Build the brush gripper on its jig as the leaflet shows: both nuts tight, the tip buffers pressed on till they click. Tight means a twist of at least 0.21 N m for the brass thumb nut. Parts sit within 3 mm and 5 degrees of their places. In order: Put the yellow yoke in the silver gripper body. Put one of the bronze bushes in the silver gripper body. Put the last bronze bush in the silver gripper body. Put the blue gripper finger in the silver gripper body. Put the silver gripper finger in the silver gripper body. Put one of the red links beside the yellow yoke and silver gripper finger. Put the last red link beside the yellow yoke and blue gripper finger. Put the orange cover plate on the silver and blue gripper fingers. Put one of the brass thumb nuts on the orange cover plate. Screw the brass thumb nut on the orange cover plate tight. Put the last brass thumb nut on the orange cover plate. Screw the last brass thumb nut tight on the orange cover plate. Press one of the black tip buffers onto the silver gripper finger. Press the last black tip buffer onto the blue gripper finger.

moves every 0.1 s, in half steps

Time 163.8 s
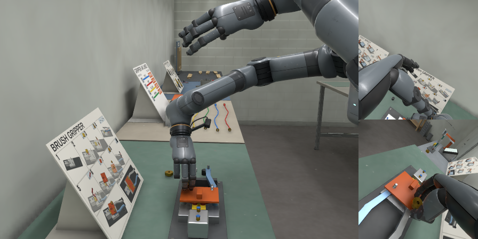C514 R506605495499600501512501401031t517523624i526570625m506570625r487540566e573533560 L516501465453554569581496558096t517513622i529394623m506393625r482393621e569511366

R501496497499422496500t500505500i499494500m500495500
R501498497501452497500t500505500m500495500
Rt500500499i500499500m500495500
R502500499502500499500m500495500
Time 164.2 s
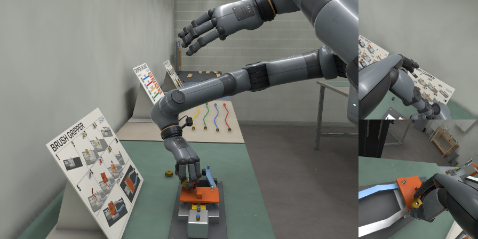C514 R506605494499600500549500413025t517525624i525567625m506565625r487540566e567536550 L516501464453554569581496558096t517513622i529394623m506393625r482393621e569511366

R501500502500516500500t500503499i500497499m500500499
R501500502500534500500t501511498i499493498m500498498r500500499e515492533
R501500502502568499500t502517497i499491498m500495498r500500497
R500500500502594499500t503520495i499489497m500491497
